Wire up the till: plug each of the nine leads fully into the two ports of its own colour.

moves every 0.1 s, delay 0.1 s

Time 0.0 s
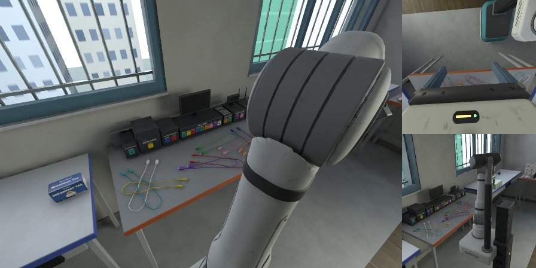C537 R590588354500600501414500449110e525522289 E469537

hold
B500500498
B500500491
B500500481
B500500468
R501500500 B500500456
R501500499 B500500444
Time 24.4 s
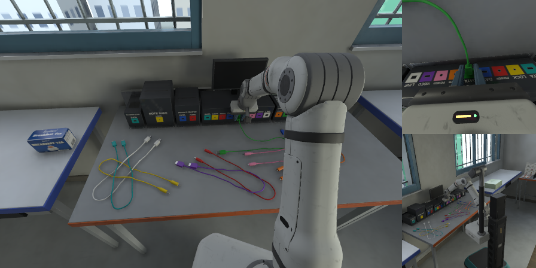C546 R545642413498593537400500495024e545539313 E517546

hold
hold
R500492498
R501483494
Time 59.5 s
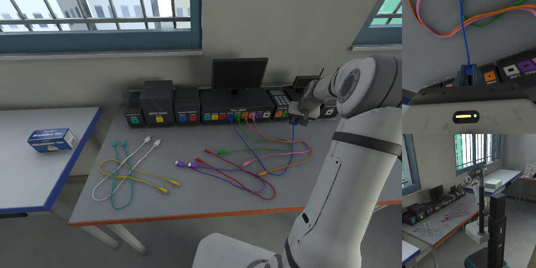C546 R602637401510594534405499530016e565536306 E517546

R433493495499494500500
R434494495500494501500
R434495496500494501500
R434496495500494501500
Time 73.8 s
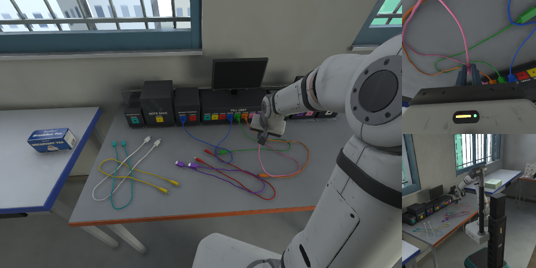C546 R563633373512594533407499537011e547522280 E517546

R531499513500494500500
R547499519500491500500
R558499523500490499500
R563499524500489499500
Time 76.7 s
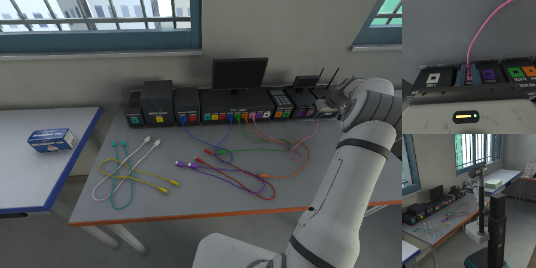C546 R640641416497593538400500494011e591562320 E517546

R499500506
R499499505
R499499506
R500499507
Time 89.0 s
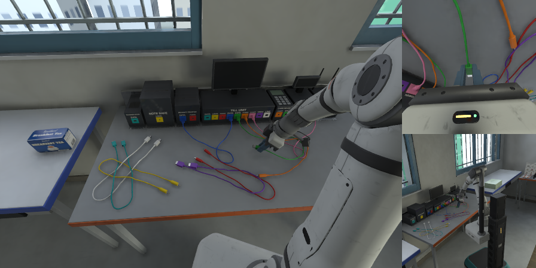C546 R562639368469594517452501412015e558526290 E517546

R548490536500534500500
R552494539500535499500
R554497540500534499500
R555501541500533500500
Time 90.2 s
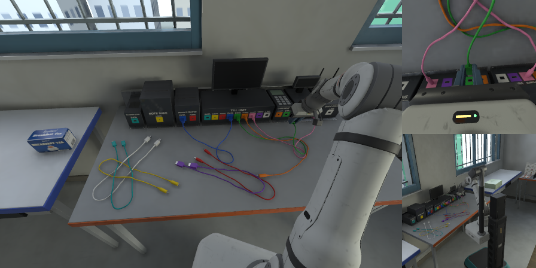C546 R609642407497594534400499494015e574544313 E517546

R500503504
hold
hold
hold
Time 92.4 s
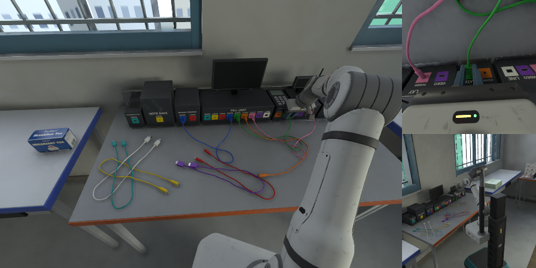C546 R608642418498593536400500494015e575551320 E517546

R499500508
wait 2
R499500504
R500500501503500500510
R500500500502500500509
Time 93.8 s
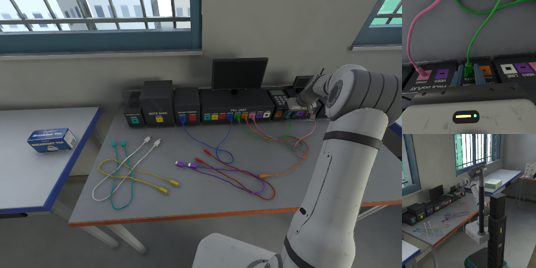C546 R608638415497593537400500493024e573546315 E517546

R479476461499482500500
R469488452499471500500
R463496445499465500500
R461498442500464500500
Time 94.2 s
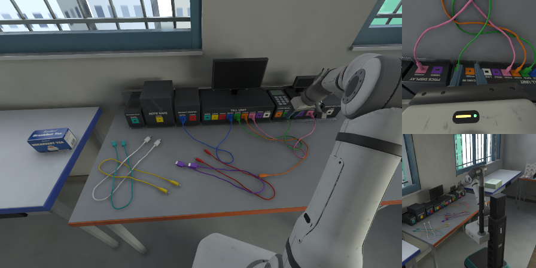C546 R596630396486594532409500458027e568535302 E517546

R462500442500464500500
R463501443500464500500
R462504442499465500500
R462507441499466500500
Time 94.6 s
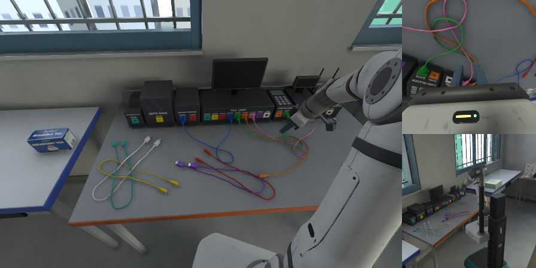C546 R580630372472594522440502420027e562527289 E517546

R463510442499466500500
R466512445499467500500
R470512452499471500500
R475512460500477500500
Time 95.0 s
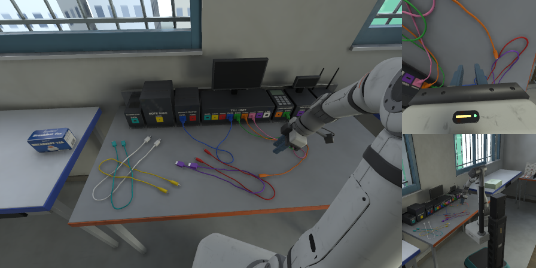C546 R568634352467594509477502403027e557522279 E517546

R481510469500483500500
R486508477499487500500
R491505485499491500500
R494504491499494500500
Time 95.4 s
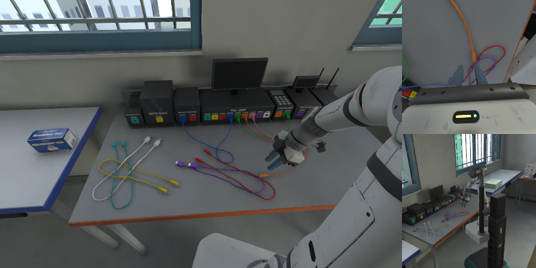C546 R560638340466594501500501400027e554521276 E517546

R497502495
R499501498500499500500
R500500499
hold
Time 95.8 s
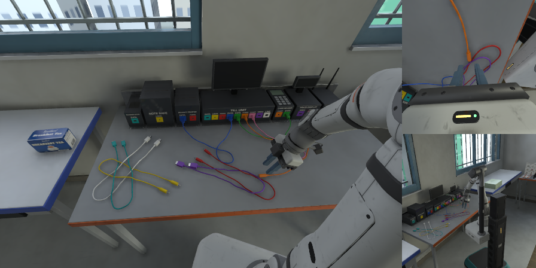C546 R559639338466594500504501400027e554521276 E517546

hold
hold
R501506500500499500497
R502513500500499500494
R503521500499499500500
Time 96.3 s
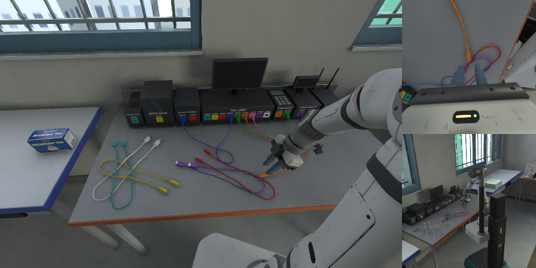C546 R559641338466594499505501400022e555522278 E517546

R502525500499499500500
R501522500
R501514500
R500506499
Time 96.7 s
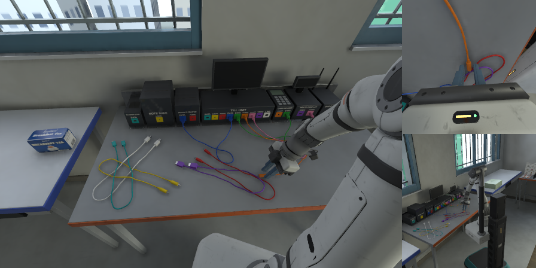C546 R560650338466594498506500400021e558524284 E517546

hold
R500500500
R501499501500500500479
hold
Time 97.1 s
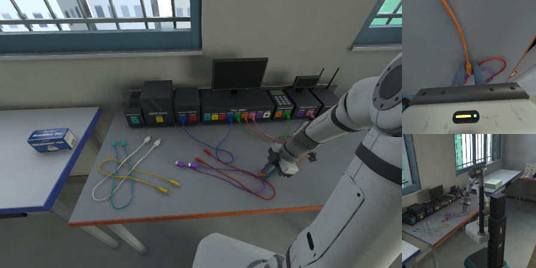C546 R560651338466594498506500400021e558524285 E517546

R500500500
hold
hold
R500497501
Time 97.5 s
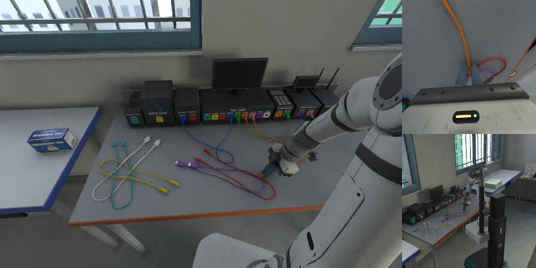C546 R560651338466594498506500400011e558524285 E517546

R501495503
R503497508
R505501512
R504505511
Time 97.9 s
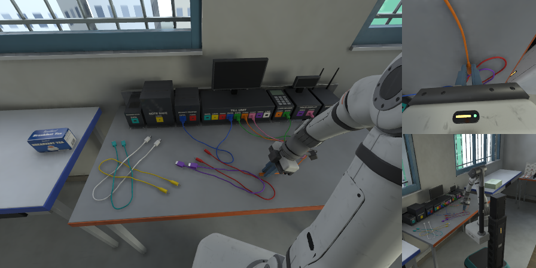C546 R561649341466594498506500400011e558525286 E517546

R502506505501500500510
R500504501
hold
hold
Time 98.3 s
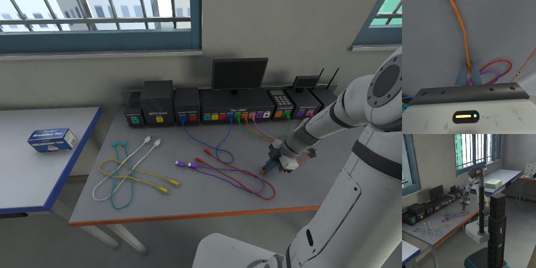C546 R562651343466594499506501400019e559526288 E517546

R500500500
hold
hold
hold
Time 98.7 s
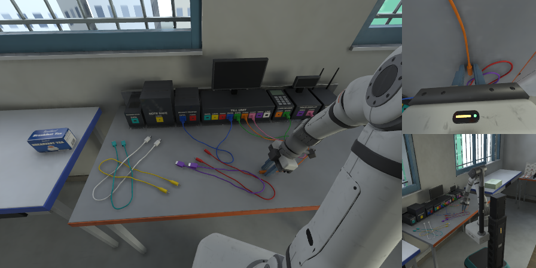C546 R562651343466594499506501400021e559526288 E517546

R499500499
R498501499
R497501499
R497502499
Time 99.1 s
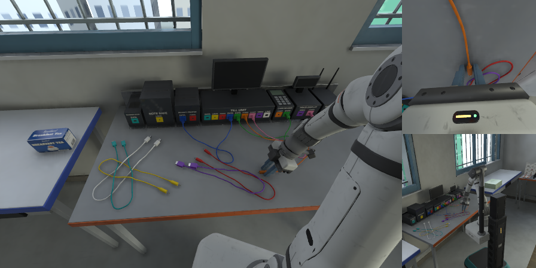C546 R561652342466594499506501400021e559526288 E517546

hold
R498502499
R498502499500500500479
hold
hold
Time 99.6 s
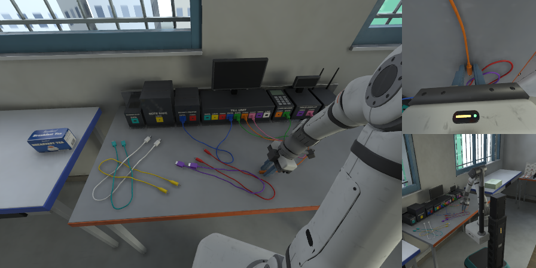C546 R561652342466594499506501400013e559526288 E517546

hold
hold
hold
R499493500
R500483502500501501500
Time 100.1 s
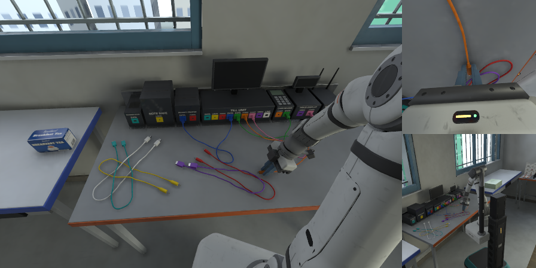C546 R561651342466594499506501400011e558525287 E517546

R504469508500505500500
R510462515500511500500
R516469526500522500500
R521482535500531500500
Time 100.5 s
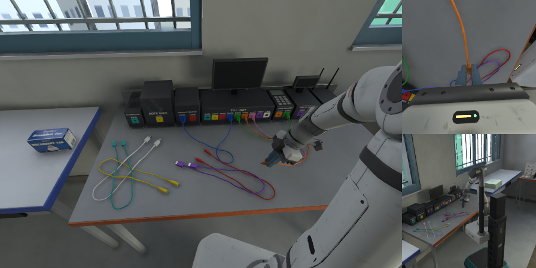C546 R564638348466594505489501401011e557523281 E517546

R526491542500536500500
R529493546500538500500
R531495547500538500500
R531497548500538500500
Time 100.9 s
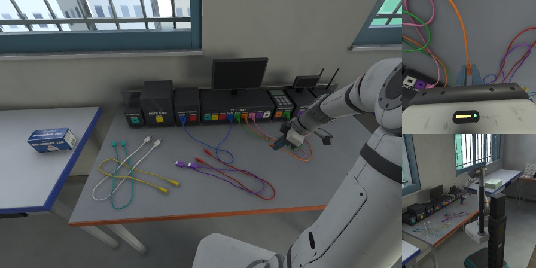C546 R576634366472594520441500419011e560525287 E517546

R532500550501538500500
R534502552501538500500
R536506552500538500500
R534507551500536499500
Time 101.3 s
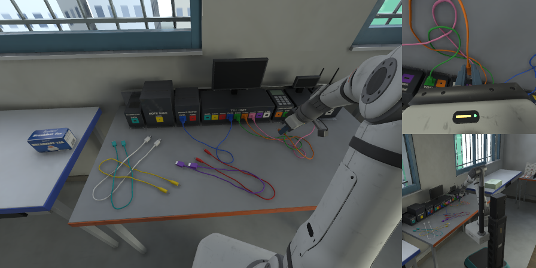C546 R590635387486594532408499462011e565531297 E517546

R527508543501530499500
R518509534501522499500
R510511525501512500500
R504512521500505500500
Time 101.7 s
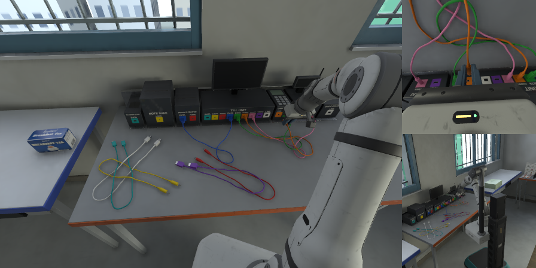C546 R599639402497594535400499494011e568539308 E517546

R501510515
R500507510
R500503505
R500502502
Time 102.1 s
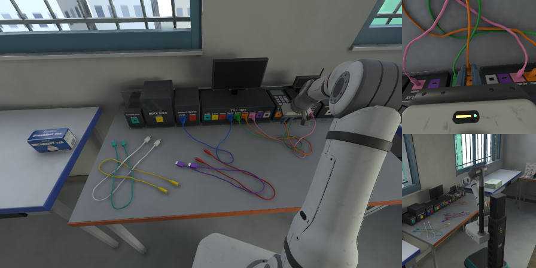C546 R599642407498594534400499495011e569542312 E517546

hold
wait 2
R499499503501499500500
R499499507
R499500510
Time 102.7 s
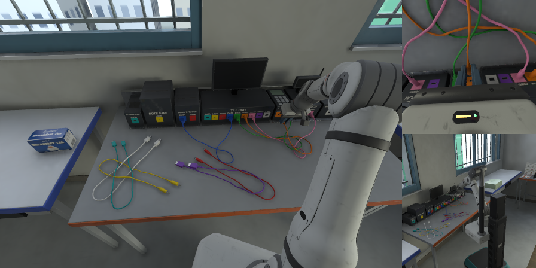C546 R599642408497594535400500494011e569543313 E517546

R499500511501500500500
R499500510
R499500508
R500500507
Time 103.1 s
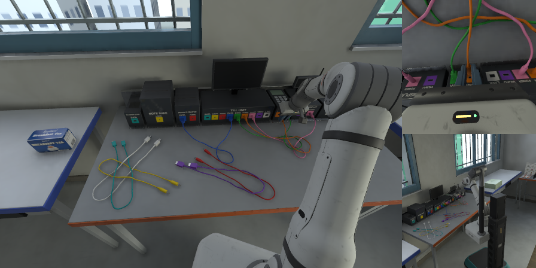C546 R598642412497593536400500494011e570545315 E517546

R500499506
R499500506
R499500505
R499500506
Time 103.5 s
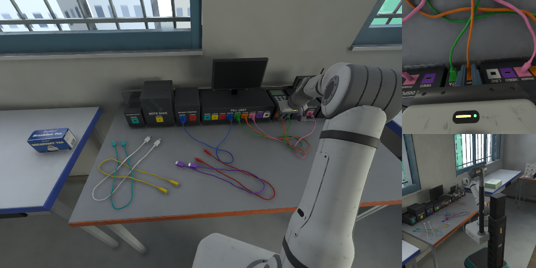C546 R598642415497593536400500494011e570546317 E517546

R499500507
R499500508
R499500509
hold
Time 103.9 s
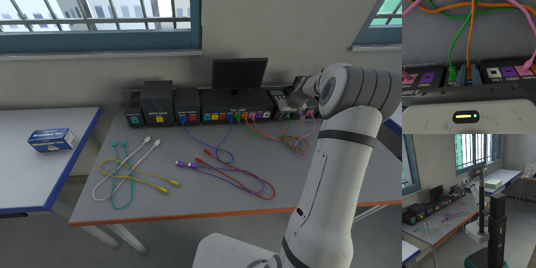C546 R598642416497594535400499494011e570548319 E517546

hold
R499500502
R500500500502500500510
R500500499
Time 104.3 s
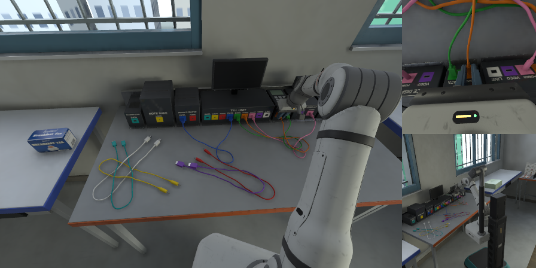C546 R598642416497593536400500494017e570547318 E517546

hold
hold
hold
hold
R500492498
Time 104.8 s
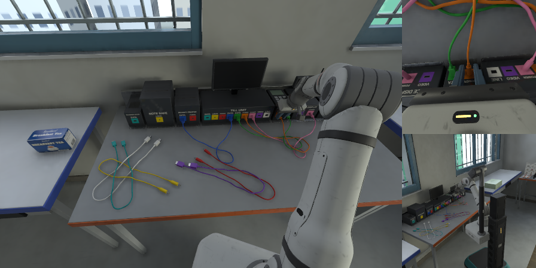C546 R598642416497593536400500494021e570547317 E517546

R498483494499500500500
R490472487499498500500
R479468480499496500503
R462475474499492500500
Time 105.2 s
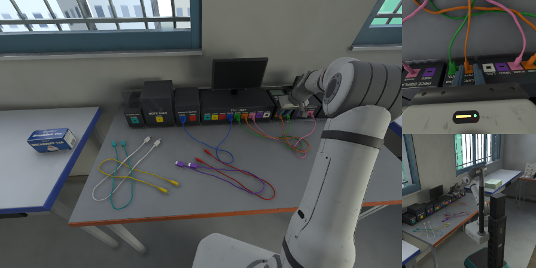C546 R594633411496593536400499491021e566541311 E517546

R448488471499489500505
R439497471500487500500
R438498471500487500500
R439498470500486500500
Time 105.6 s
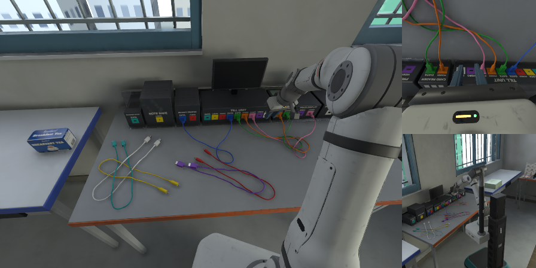C546 R571629400491593534403500475026e556531300 E517546

R439500471499486500500
R439501471499487500500
R438503471500487501503
R439505470500487501500
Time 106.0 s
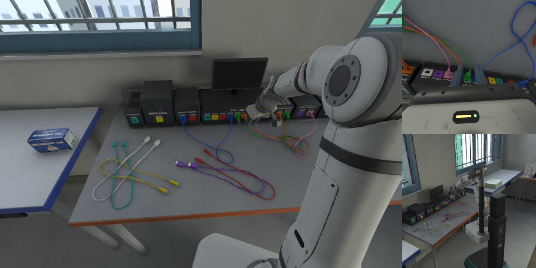C546 R546630388485594532410500457028e548526291 E517546

R440507470500487500500
R441509472499487500500
R444510473500488501500
R452511477500490501500
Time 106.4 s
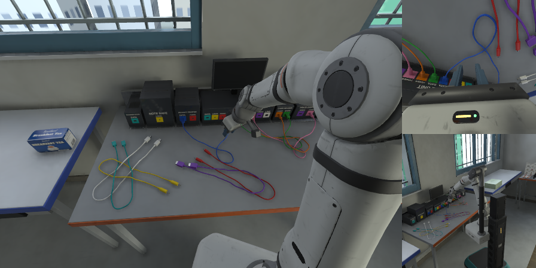C546 R521634376480594529419500441029e541523285 E517546

R461510481500492501500
R470508486499494500500
R478507490499496500500
R486505493500497501500
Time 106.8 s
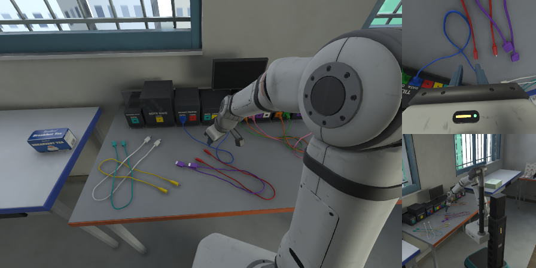C546 R507638369477594526425500434029e537523285 E517546

R491503496500498501500
R495501498
hold
hold
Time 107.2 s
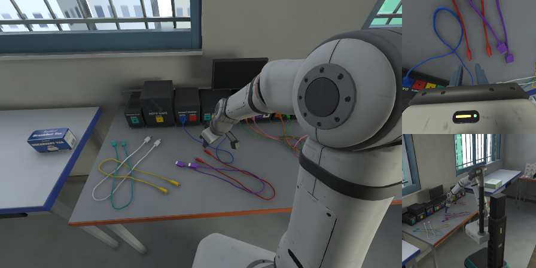C546 R505638368476594526426500433029e536523285 E517546

hold
R500504499500499500500
R500509499500498500500
R500517498500496500500
R499523497500495500500
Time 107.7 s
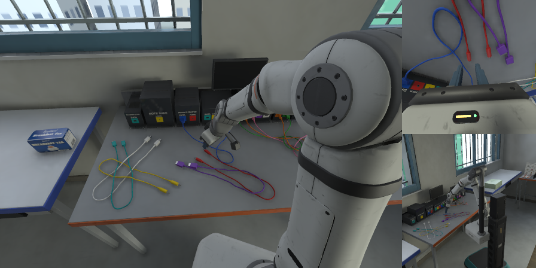C546 R505642368476594525428500431029e536524287 E517546

R499524497
R500521498
R500515500
R500509500
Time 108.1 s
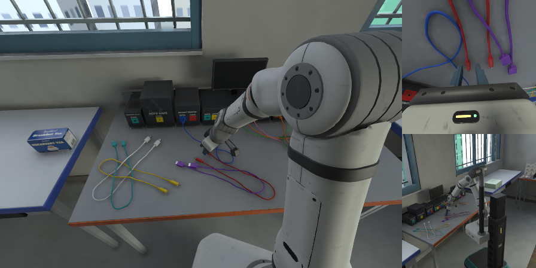C546 R505650367475594525430500429029e534527293 E517546

R500504500
hold
R500501499500500500471
hold
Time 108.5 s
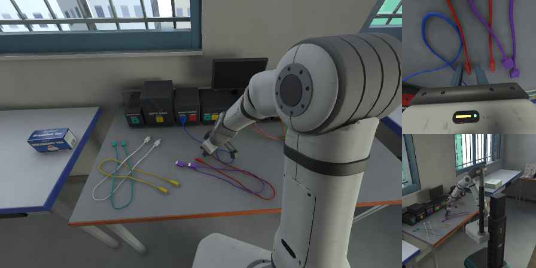C546 R505651367475594525430500429029e534527293 E517546

hold
hold
hold
hold
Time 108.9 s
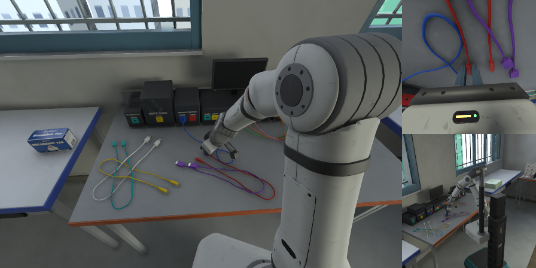C546 R505651367475594525430500429011e534527293 E517546

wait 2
R500493501
R501483502500501500500
R505468507500504500500
R511461514500510500500
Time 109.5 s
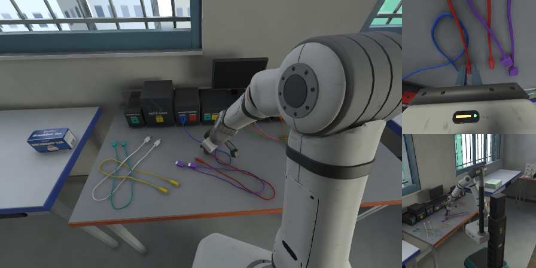C546 R505647367475594525429500430011e535525289 E517546

R520468527500521500500
R528481538500531500500
R534494547500535500500
R536500549500535500500
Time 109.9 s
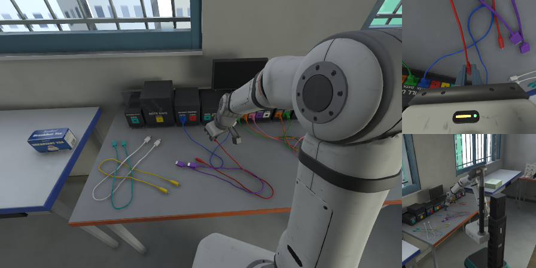C546 R515636380484594531410499456011e537526290 E517546

R530506544500530500500
R521510536500522500500
R511512528501512499500
R505512521
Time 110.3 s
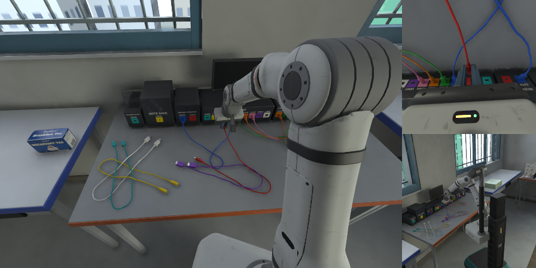C546 R526638396496594534400499492011e538531302 E517546

R501510514
R500507509500500500500
R500503505
hold
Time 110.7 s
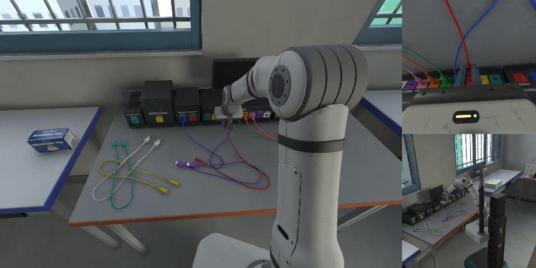C546 R526642402498594535400500494011e537534307 E517546

R500500500
hold
hold
R499500504
R499500508501500501500
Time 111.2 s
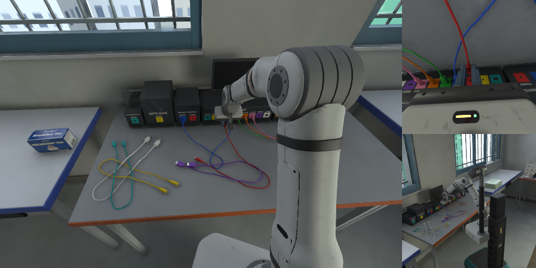C546 R526642403497594535400500494011e537535307 E517546

R499501512502500501500
R499500514
R499500512501500500500
R499500510
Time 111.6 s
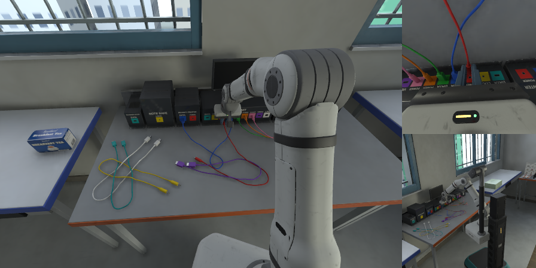C546 R526642408497593536400499494011e537537310 E517546

R500499507
R500499507
R500500506
R500500506
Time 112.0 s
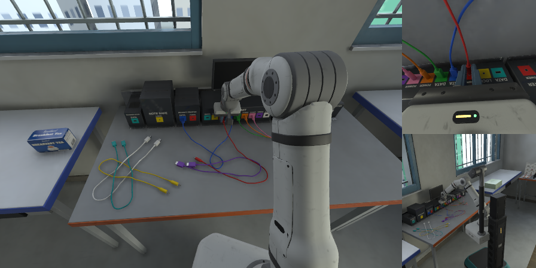C546 R526642411497593536400499494011e537538312 E517546

R499500507
R499500509
R499500510
R499500511502500500500
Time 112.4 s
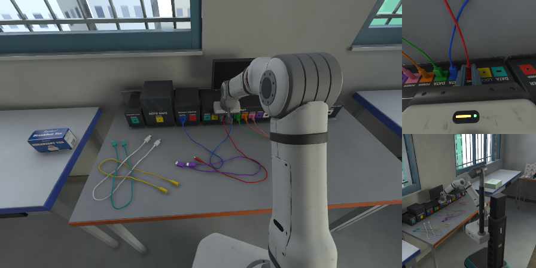C546 R526642412497593536400499494011e537539314 E517546

hold
R499500508
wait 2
R499500504
R500500501503500501510
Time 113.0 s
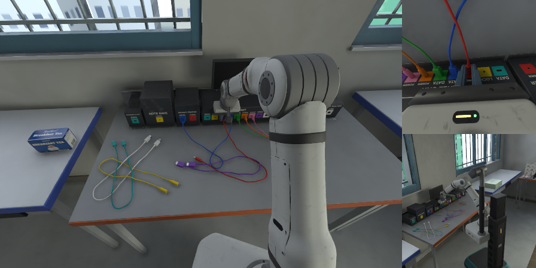C546 R526642413497594535400499494011e537539314 E517546

hold
hold
R500500500
hold
